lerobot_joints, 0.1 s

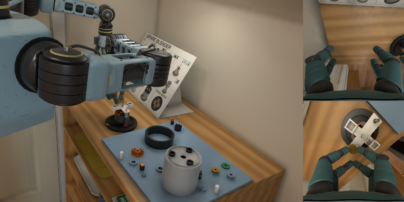R joints 83 6 -90 76 -96 87 51, 473 43 95, 0 0 -100, -94 -34 0, 17, tips 19 -17 130, 19 17 131, -19 6 127, -19 -7 127. L joints 105 34 -112 68 -73 82 -77, 584 234 160, 0 0 -100, -31 -95 1, 91, tips 18 53 131, 19 -54 131, -19 -53 131, -19 53 131. Torso joints 759. Base. Camera -208 -672 577, 71 55 -44, 65 -75 10
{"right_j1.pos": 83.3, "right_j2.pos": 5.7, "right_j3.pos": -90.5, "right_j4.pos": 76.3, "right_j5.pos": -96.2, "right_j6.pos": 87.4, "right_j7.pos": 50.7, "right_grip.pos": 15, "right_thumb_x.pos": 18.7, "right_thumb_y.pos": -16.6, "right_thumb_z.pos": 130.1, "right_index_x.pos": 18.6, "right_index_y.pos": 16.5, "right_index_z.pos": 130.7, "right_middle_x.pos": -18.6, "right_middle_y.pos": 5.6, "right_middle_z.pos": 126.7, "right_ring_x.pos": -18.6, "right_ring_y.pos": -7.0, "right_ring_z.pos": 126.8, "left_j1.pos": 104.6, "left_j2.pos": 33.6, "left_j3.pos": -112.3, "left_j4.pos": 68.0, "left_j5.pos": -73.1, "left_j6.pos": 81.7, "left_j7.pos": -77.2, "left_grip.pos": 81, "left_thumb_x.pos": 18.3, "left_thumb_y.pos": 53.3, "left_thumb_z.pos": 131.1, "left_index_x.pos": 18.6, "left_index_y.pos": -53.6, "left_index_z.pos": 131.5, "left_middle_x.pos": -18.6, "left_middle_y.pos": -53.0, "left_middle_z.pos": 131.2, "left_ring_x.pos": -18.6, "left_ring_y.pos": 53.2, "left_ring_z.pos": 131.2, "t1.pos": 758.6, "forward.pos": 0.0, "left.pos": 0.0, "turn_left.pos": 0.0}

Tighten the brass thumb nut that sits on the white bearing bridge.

{"right_j1.pos": 82.8, "right_j2.pos": 4.6, "right_j3.pos": -89.6, "right_j4.pos": 73.2, "right_j5.pos": -96.7, "right_j6.pos": 87.8, "right_j7.pos": 78.4, "right_grip.pos": 2, "right_thumb_x.pos": 18.8, "right_thumb_y.pos": -6.7, "right_thumb_z.pos": 127.1, "right_index_x.pos": 18.6, "right_index_y.pos": 0.8, "right_index_z.pos": 124.7, "right_middle_x.pos": -18.6, "right_middle_y.pos": 1.1, "right_middle_z.pos": 124.8, "right_ring_x.pos": -18.6, "right_ring_y.pos": -2.3, "right_ring_z.pos": 124.6, "left_j1.pos": 104.6, "left_j2.pos": 33.6, "left_j3.pos": -112.3, "left_j4.pos": 68.0, "left_j5.pos": -73.1, "left_j6.pos": 81.7, "left_j7.pos": -77.2, "left_grip.pos": 81, "left_thumb_x.pos": 18.3, "left_thumb_y.pos": 53.3, "left_thumb_z.pos": 131.1, "left_index_x.pos": 18.6, "left_index_y.pos": -53.6, "left_index_z.pos": 131.4, "left_middle_x.pos": -18.6, "left_middle_y.pos": -52.7, "left_middle_z.pos": 131.6, "left_ring_x.pos": -18.6, "left_ring_y.pos": 52.9, "left_ring_z.pos": 131.5, "t1.pos": 758.7, "forward.pos": 0.1, "left.pos": 0.0, "turn_left.pos": 0.0}
